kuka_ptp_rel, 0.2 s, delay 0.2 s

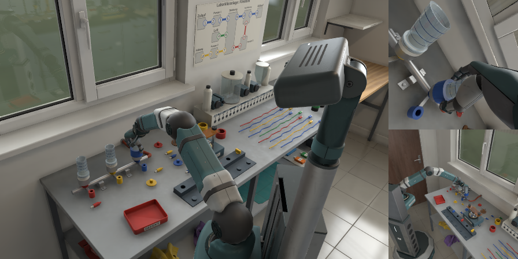R joints 52 58 65 17 -25, 524 -585 118, -14 -23 -96, 85 -52 0, 61, tips 15 9 124, 21 84 125, 4 85 125. Torso joints 653. Base. Camera 115 641 1025, 9 -85 -53, -99 -14 5

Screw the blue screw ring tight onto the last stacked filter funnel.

PTP_REL {A1 0.00, A2 -0.03, A3 0.05, A4 -0.02, A5 0.00}
GRIP(57.6)
SET_thumb({thumb_x -0.1, thumb_y 2.8, thumb_z 0.0})
SET_index({index_x 0.0, index_y -3.0, index_z 0.0})
SET_middle({middle_x -0.7, middle_y -2.4, middle_z 0.2})
